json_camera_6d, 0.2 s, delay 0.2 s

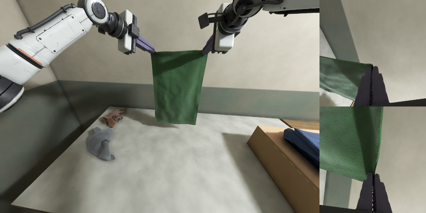R 210 -255 484, 3 -6 100, 6 -100 -6, 3. L -41 -273 513, 57 -2 82, 6 -100 -6, 2. Base. Head 6 31. Camera 1359, 0 -85 -52
{"right": {"position": [0.210, -0.255, 0.484], "rotation": [-0.998, -0.061, 0.027, 0.059, -0.996, -0.062], "gripper": 0.003}, "left": {"position": [-0.041, -0.273, 0.513], "rotation": [-0.821, -0.086, 0.565, 0.061, -0.996, -0.063], "gripper": 0.002}, "base": [0.000, 0.000, 0.000], "head": [0.101, 0.548]}

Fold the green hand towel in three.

{"right": {"position": [0.211, -0.218, 0.515], "rotation": [-0.998, -0.061, 0.027, 0.059, -0.997, -0.046], "gripper": 0.003}, "left": {"position": [-0.040, -0.236, 0.544], "rotation": [-0.823, -0.083, 0.562, 0.068, -0.997, -0.048], "gripper": 0.002}, "base": [0.000, 0.000, 0.000], "head": [0.103, 0.549]}
